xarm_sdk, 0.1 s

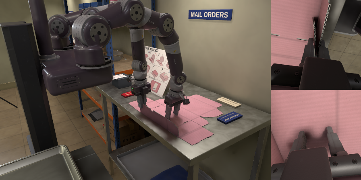R 474 -130 17, -1 16 -99, 100 7 0, 49. L 367 -11 57, 3 -2 -100, -100 0 -3, 13. Base. Camera -204 -871 560, 49 79 -37, 84 -54 -4
right.set_servo_cartesian([474.2, -129.5, 17.0, 179.8, -9.4, 93.8])
right.set_gripper_position(445)
left.set_servo_cartesian([366.6, -10.5, 56.9, -178.5, -1.3, -90.0])
left.set_gripper_position(118)
base.move(0.0, 0.0, 0.0)

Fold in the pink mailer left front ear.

right.set_servo_cartesian([471.3, -127.7, 8.6, 180.0, -10.0, 93.6])
right.set_gripper_position(449)
left.set_servo_cartesian([369.9, -16.7, 56.2, -178.6, -1.6, -90.1])
left.set_gripper_position(39)
base.move(0.2, -0.1, 0.0)
